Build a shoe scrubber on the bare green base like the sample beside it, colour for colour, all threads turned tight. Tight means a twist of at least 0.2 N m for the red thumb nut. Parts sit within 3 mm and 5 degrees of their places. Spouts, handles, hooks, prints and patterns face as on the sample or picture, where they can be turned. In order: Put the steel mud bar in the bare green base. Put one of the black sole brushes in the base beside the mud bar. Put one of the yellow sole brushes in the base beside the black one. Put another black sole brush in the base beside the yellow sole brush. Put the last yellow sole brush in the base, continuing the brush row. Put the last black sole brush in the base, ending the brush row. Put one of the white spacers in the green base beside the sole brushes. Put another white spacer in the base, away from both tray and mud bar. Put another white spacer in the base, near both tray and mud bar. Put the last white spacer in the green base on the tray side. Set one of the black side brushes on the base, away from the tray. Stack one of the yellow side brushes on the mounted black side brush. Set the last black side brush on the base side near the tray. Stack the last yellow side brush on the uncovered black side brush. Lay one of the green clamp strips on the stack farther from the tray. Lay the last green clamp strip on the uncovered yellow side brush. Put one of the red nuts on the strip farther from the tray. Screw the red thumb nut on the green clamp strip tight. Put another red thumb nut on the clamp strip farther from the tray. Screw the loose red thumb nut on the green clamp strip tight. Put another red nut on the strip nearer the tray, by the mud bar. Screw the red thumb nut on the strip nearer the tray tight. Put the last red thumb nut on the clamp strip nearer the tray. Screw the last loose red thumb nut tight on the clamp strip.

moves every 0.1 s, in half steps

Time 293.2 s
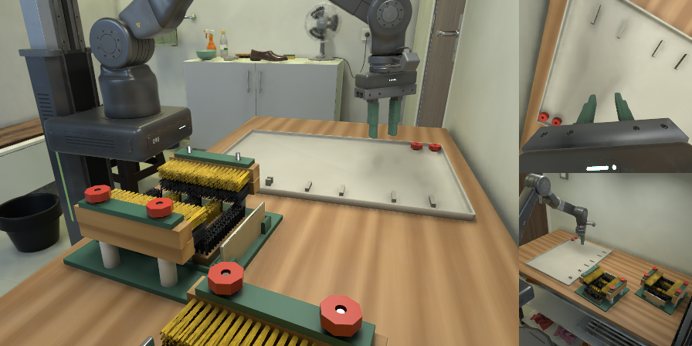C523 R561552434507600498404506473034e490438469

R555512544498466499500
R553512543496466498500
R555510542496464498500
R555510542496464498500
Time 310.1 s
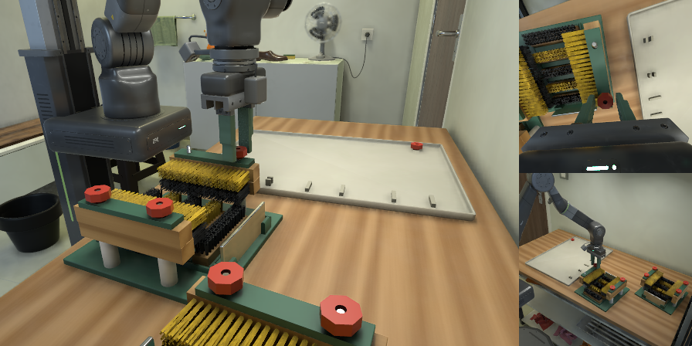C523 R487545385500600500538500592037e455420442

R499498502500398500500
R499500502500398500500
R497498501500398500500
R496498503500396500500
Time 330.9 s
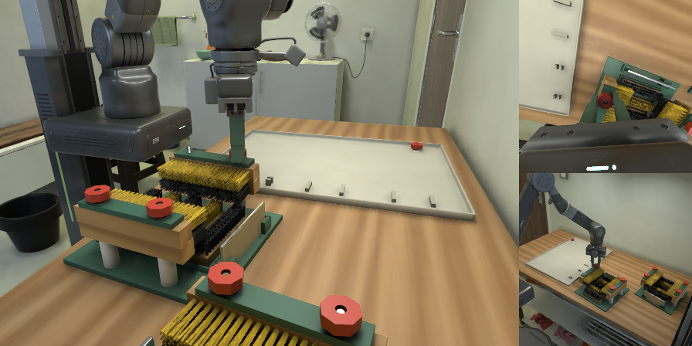C523 R487546385500600500494500400026e455421442

R496498503501604498500
R496498503500604500500
R496498505500602500500
R496498505500602500500
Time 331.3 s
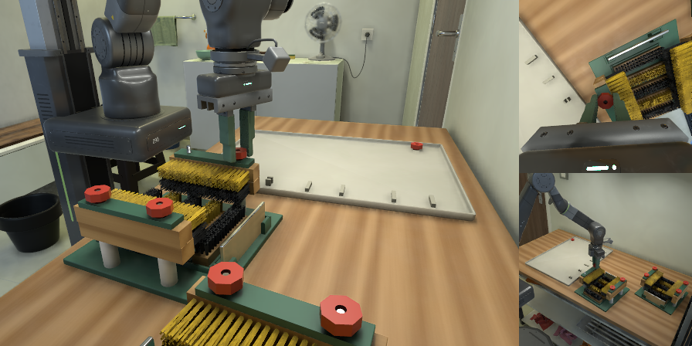C523 R487546385500600500425500434026e455421442

R496498505500604500500
R496498505500604500500
R497498505500602500500
R497498505500602500500
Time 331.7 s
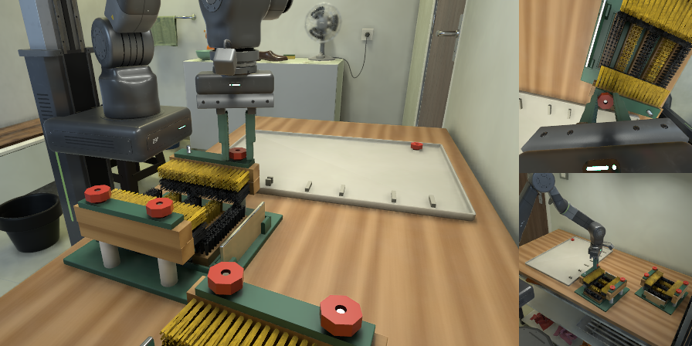C523 R487546385500600500400500506026e455421442

R497498505500604500500
R497498505500604500500
R498498504500602500500
R498498504500602500500
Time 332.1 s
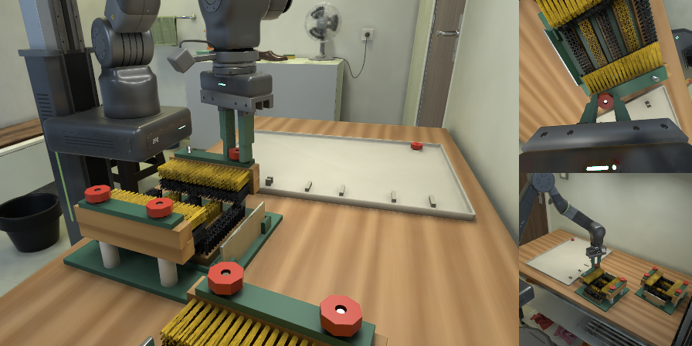C523 R487546385500600500433500575026e455421442

R498498504500604500500
R498498504500604500500
R498498504500602500500
R498498504500602500500
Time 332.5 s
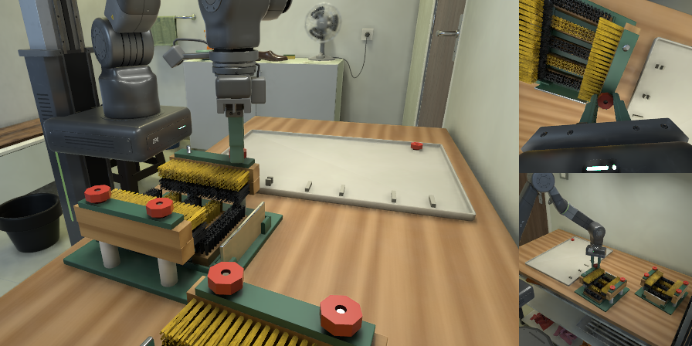C523 R487546385500600500506500600026e455421442

R498498504500596500500
R498498504500560500500
hold
hold
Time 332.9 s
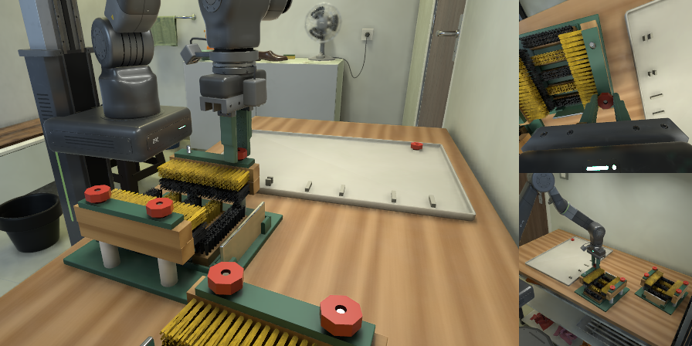C523 R487546385500600500550500587026e455421442

hold
R499498502500500500511
hold
hold
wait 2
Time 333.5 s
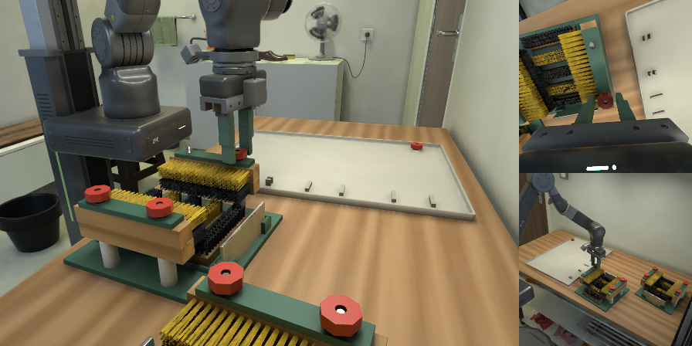C523 R487546385500600500550500587037e455421442

hold
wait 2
R498498504500456500500
R498498504500412500500
R499498502500398500500
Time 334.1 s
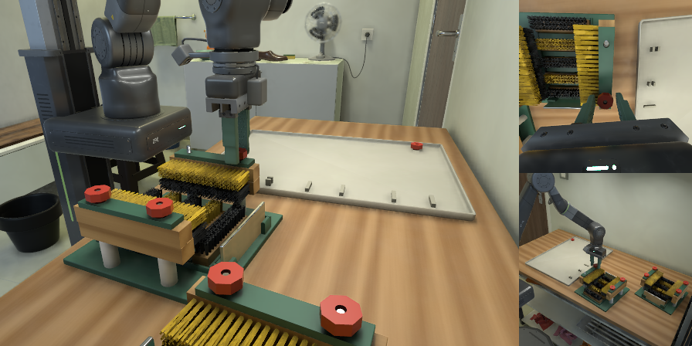C523 R487546385500600500529500596037e455421442

R499498502500398500500
R499498502500398500500
R498498504500398500500
R499498502500398500500
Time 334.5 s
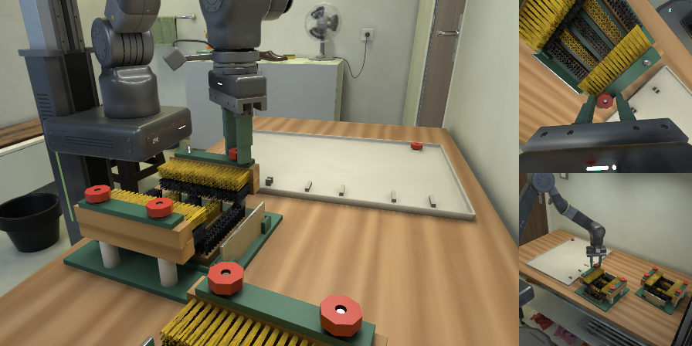C523 R487546385500600500445500583037e455421442

R499498502500396500500
R497498501500396500500
R496498503501398498500
R498498504501398498500
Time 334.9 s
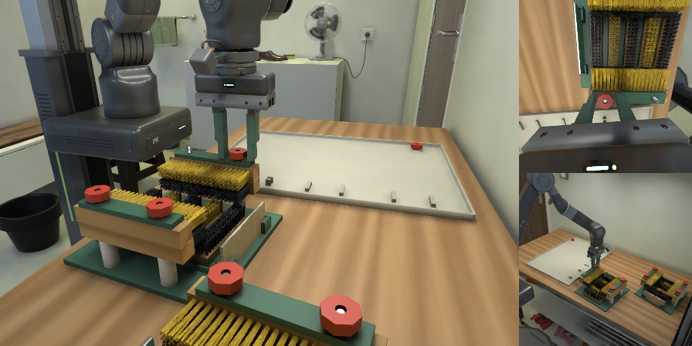C523 R487546385500600500402500520037e455421441

R499498502498398499500
R499498502498398499500
R499498502500398500500
R499498502500396500500
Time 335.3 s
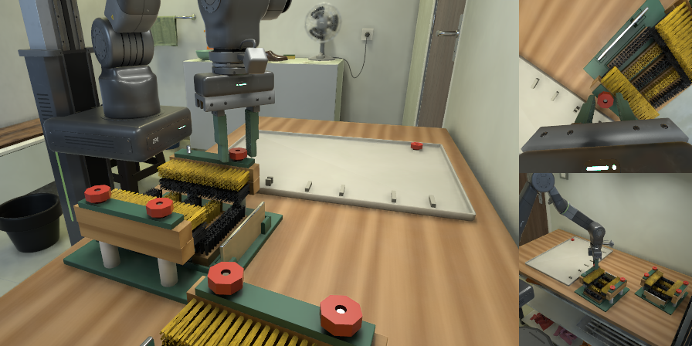C523 R487546385501600500412501453037e455421442

R499498502500396500500
R499498502498398499500
R499498502498398499500
R498498504499398502500
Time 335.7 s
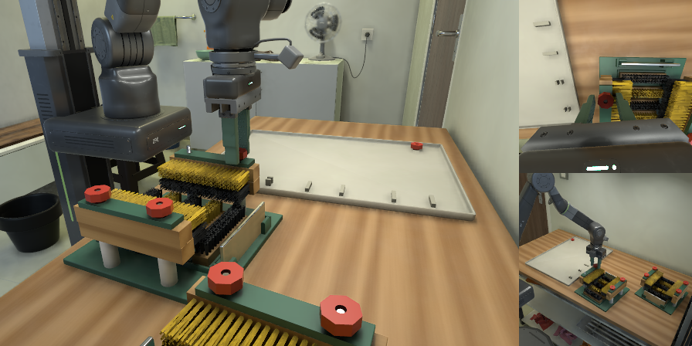C523 R487546385501600500471500404037e455421442

R498498504499398502500
R499498502500396500500
R497498501500396500500
R497498501498398499500
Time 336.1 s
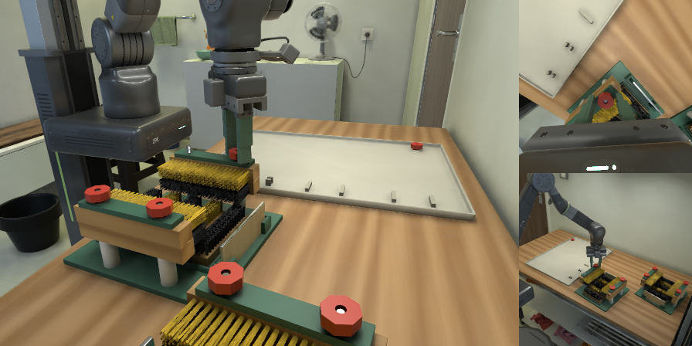C523 R487546385500600500556500417037e455421442

R498498504498398499500
R499498502500398500500
R499498502500398500500
R499498502500398500500
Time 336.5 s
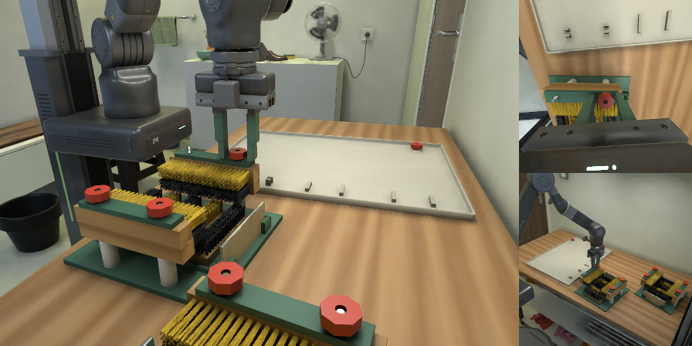C523 R487546385500600500598500480037e455421442

R498498504500404500500
R499498502500440500500
hold
hold
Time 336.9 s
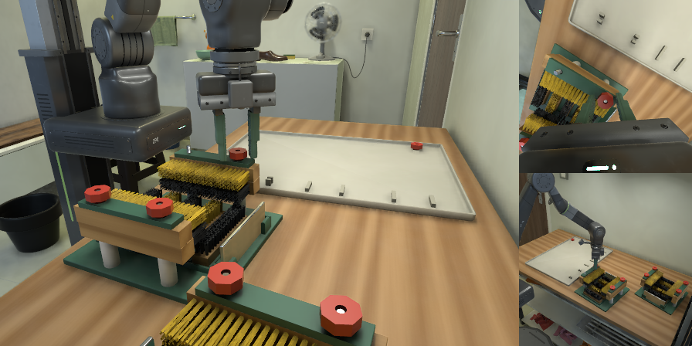C523 R487546385500600500597500526037e455421442

R498498504500500500478
hold
hold
hold
hold
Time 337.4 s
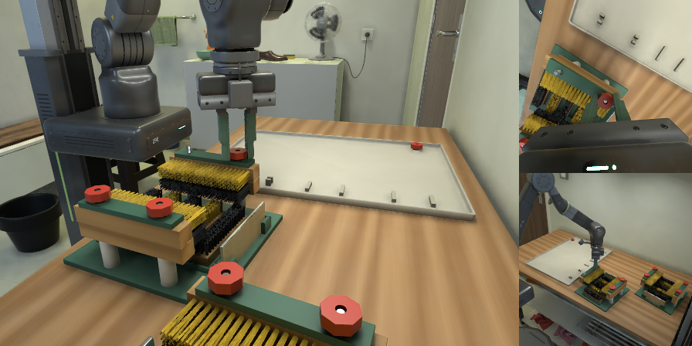C523 R487546385500600500597500526026e455421442

hold
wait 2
R497498501498544499500
R497498501500588500500
R497498501500602500500
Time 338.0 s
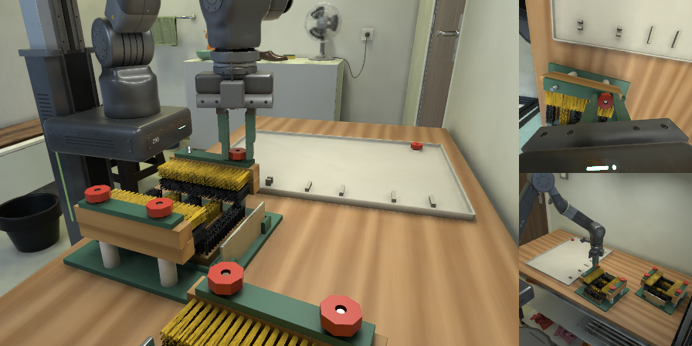C523 R487546385500600500599500484026e455421442

R497498501500602500500
R497498501500602500500
R497498501500604500500
R496498503500604500500
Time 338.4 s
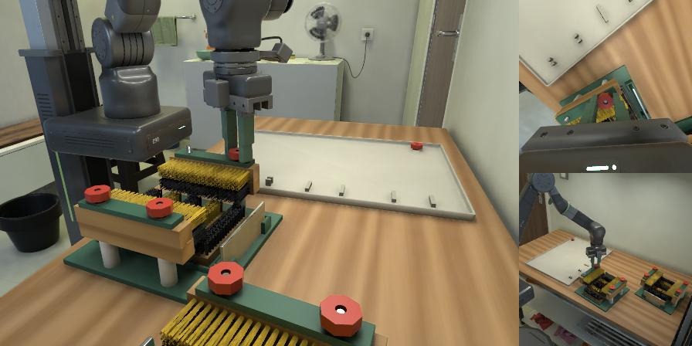C523 R487546385500600500559500419026e455421442

R496498503500604500500
R496498503500604500500
R496498503500604500500
R496498503500604500500
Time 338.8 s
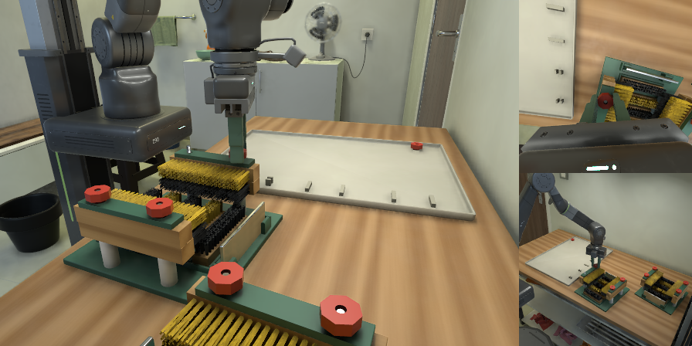C523 R487546385500600500484500401026e455421442

R496498503500604500500
R496498505500602500500
R496498505500602500500
R496498505500604500500
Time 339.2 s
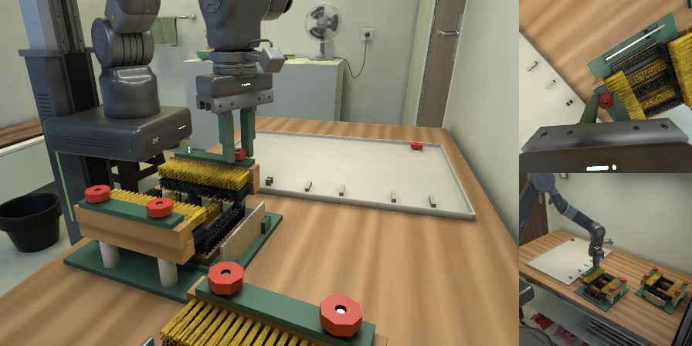C523 R487546385501600500420500440026e455421441

R496498505500606500500
R496500505500606500500
R497500505500606500500
R497500505500606500500
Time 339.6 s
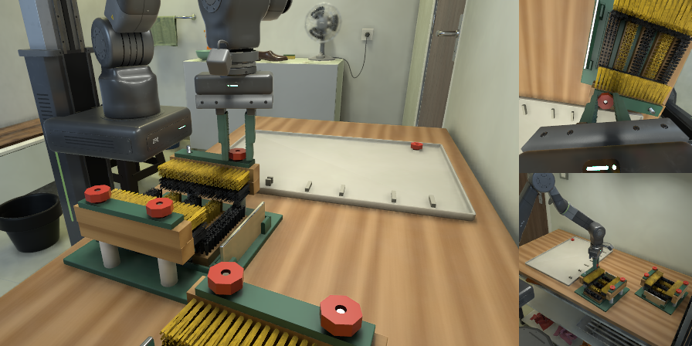C523 R487546385500600500401500514027e455421441

R497500505500606500500
R497500505500608500500
R497500505500608500500
R498500504500610500500
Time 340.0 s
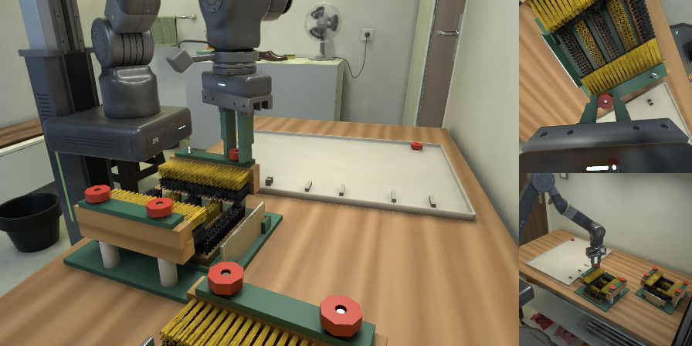C523 R487546385500600500438500579027e455421442

R498500504501610498500
R498500504501610498500
R496498503500602500500
R498498504500566500500
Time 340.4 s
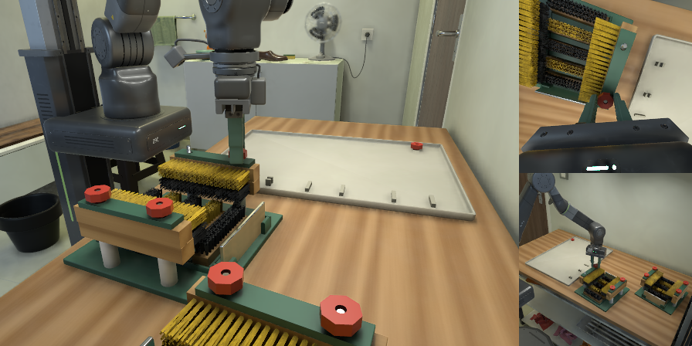C523 R487546385500600500501500600029e455421441

hold
hold
hold
R498498504500502500511
hold
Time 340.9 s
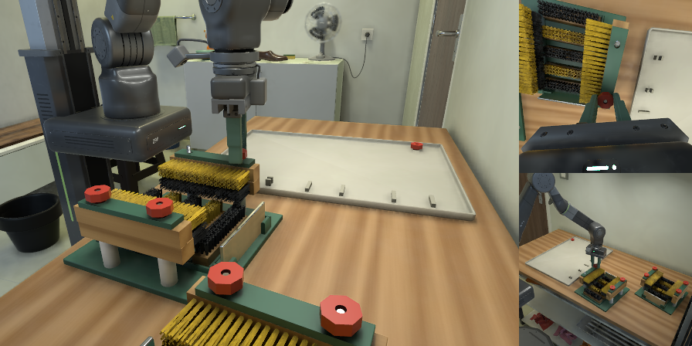C523 R487546385500600500513500599028e455421441

hold
hold
hold
hold
R497488501
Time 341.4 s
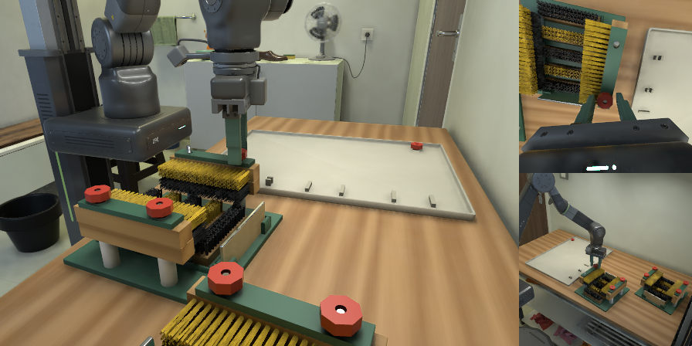C523 R487546385500600500513500599038e455421441

R498476504
R505460509498498499500
R515454514498494499503
R538466531500486500500
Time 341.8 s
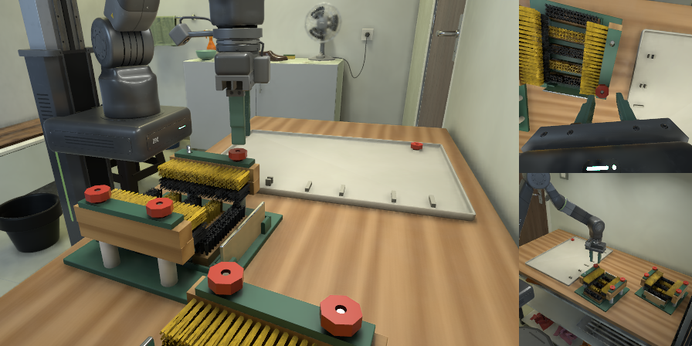C523 R490538387500600500509500600038e453418445

R558488550500478500500
R573504561500474500500
R577512566500474500500
R579516566500472500500
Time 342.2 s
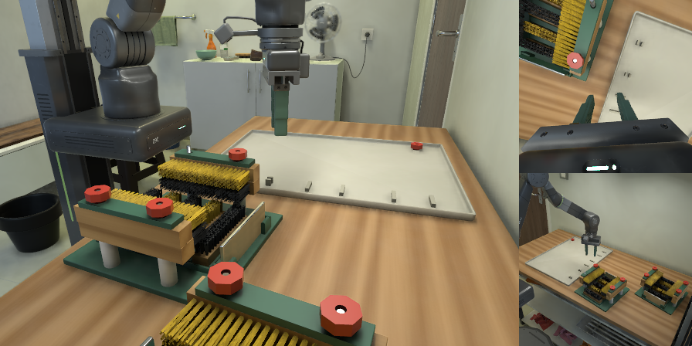C523 R504538398500600500493500600041e459418452

R580518565500472500500
R580520565501472498500
R577520566501472498500
R578518564500472500500
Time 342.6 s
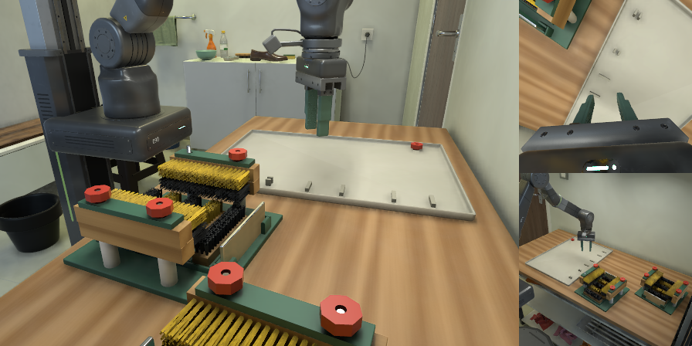C523 R524544414500600500468500595041e470422458

R580518565500472500500
R579520566501472498500
R577520566501472498500
R578518564501472498500
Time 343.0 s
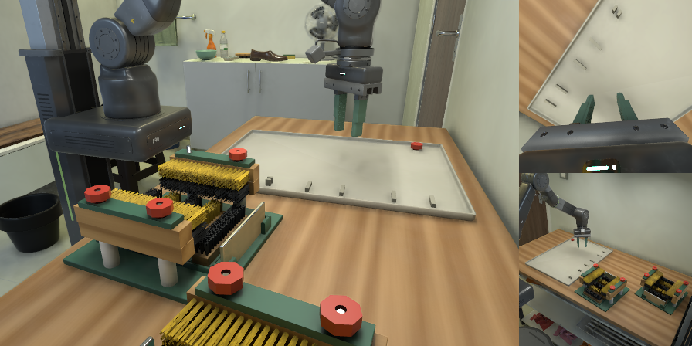C523 R542548429500600500449500586041e480429465

R578518564501472498500
R578518564500472500500
R580520565500472500500
R580520565501472498500
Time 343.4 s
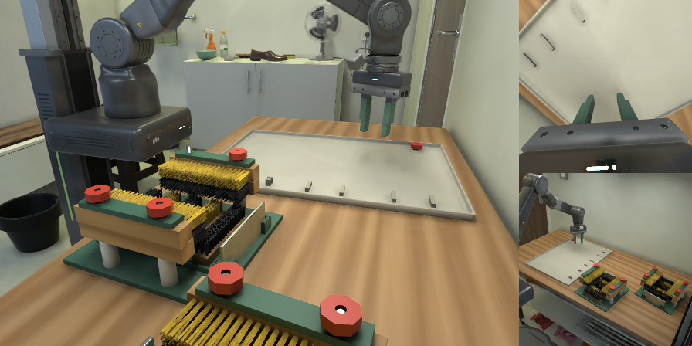C523 R560553443500600500431500573041e491438472

R578518564501472498500
R578518564500472500500
R578520564500472500500
R578520564501472498500
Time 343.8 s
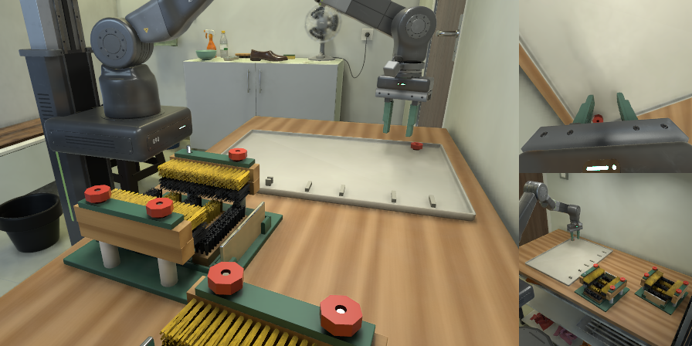C523 R576557455499600500419500558041e501450480

R575518560501474498500
R567516554501476498500
R555514546501480498500
R538512531500486500500
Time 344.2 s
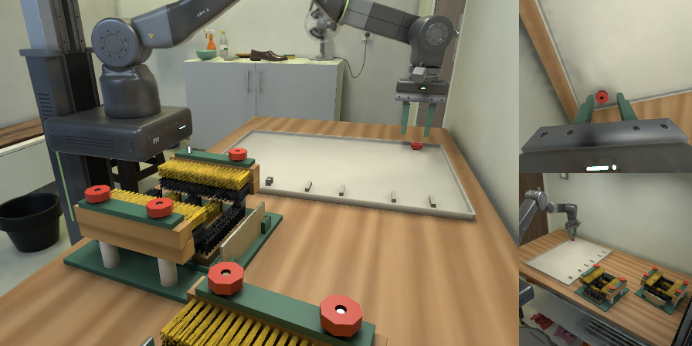C523 R592561468500600500409500541041e508464486

R521510517500492500500
R508504506
hold
hold
hold
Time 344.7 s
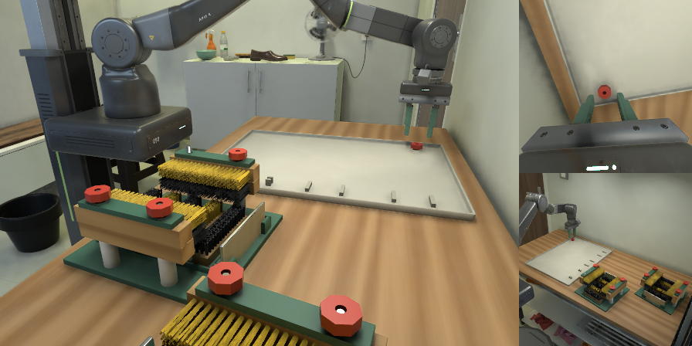C523 R594562470500600500408500539041e510469488

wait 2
R499498497
hold
R497498496
hold
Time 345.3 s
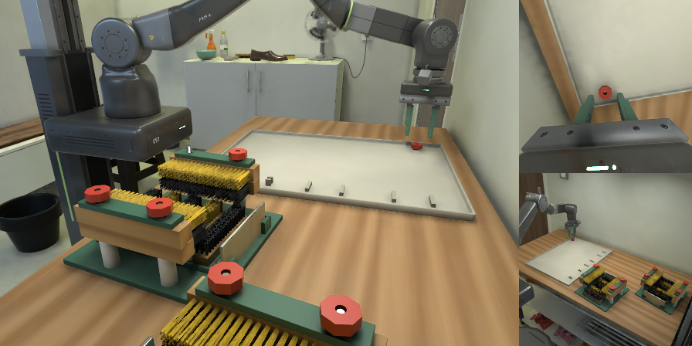C523 R594562469500600500408500539041e510469487

R498498499
hold
R498506499
R498514499
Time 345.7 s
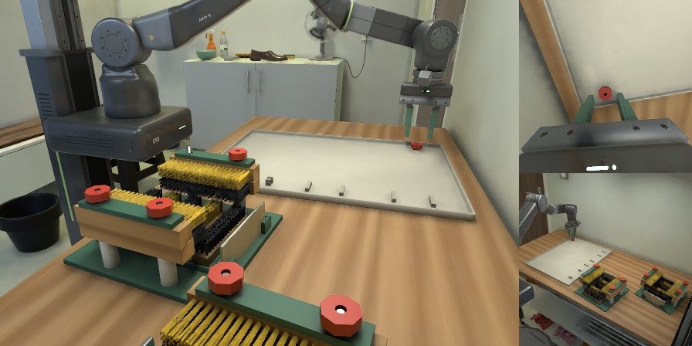C523 R594563469500600500408500539041e510469487

R498524499500502500500
R498530499
R498526499
R498518499
